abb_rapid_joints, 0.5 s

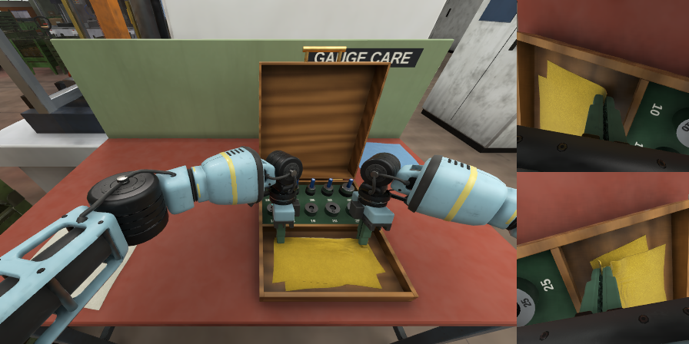R joints 98 49 -88 94 -87 95 -44, 451 -287 28, -32 0 -95, -95 1 32, 2. L joints 100 -2 -92 63 -82 91 -24, 454 -61 30, -34 -1 -94, 94 0 -34, 3. Torso joints 447. Base. Head 0 41. Camera 175 0 518, 75 0 -66, 0 -100 0
T_ROB_R: MoveAbsJ [97.8,48.9,-88.3,94.1,-86.8,95.0,-44.2], vmax, fine, tool0;
T_ROB_R: g_MoveTo 2.4;
T_ROB_L: MoveAbsJ [100.2,-2.2,-91.7,63.4,-81.5,91.1,-24.2], vmax, fine, tool0;
T_ROB_L: g_MoveTo 2.8;
Set_torso [446.6];
Set_base [0.0,0.0,0.0];
Set_head [0.1,41.3];

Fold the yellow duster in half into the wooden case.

T_ROB_R: MoveAbsJ [97.6,52.0,-87.7,100.6,-92.6,89.8,-41.1], vmax, fine, tool0;
T_ROB_R: g_MoveTo 2.3;
T_ROB_L: MoveAbsJ [100.2,-2.2,-91.7,63.4,-81.5,91.2,-24.2], vmax, fine, tool0;
T_ROB_L: g_MoveTo 5.5;
Set_base [0.0,-0.1,0.0];
